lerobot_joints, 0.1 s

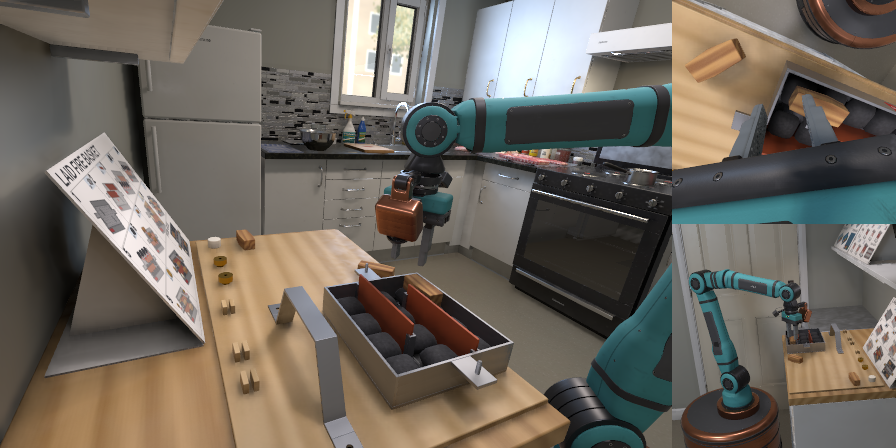R joints 19 -18 116 0 82 -66, 445 -131 104, 0 0 -100, -73 68 0, 41. Camera 716 420 355, -22 -92 -32, -98 20 7
{"j1.pos": 18.7, "j2.pos": -18.4, "j3.pos": 116.2, "j4.pos": -0.2, "j5.pos": 82.2, "j6.pos": -65.8, "grip.pos": 37}

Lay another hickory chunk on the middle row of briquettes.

{"j1.pos": 21.2, "j2.pos": -17.2, "j3.pos": 115.5, "j4.pos": -0.4, "j5.pos": 81.4, "j6.pos": -42.6, "grip.pos": 37}
